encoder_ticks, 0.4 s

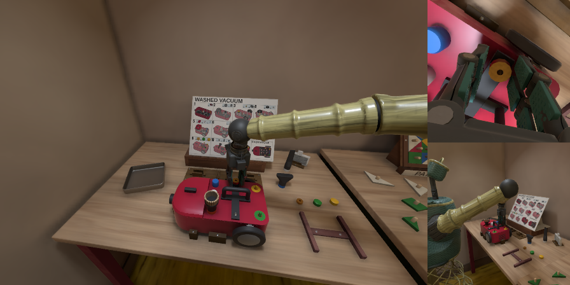R joints 119 18 68 111 -68 -70 55, 609 96 156, 1 0 -100, 47 -88 0, 38. Torso joints 590. Base. Camera 135 30 625, 81 28 -52, 33 -94 0
3402,2258,2822,3307,1280,1248,2676,38,590,0,0,2048

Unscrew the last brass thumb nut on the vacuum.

3467,2229,2751,3307,1338,1311,3208,38,589,0,0,2048
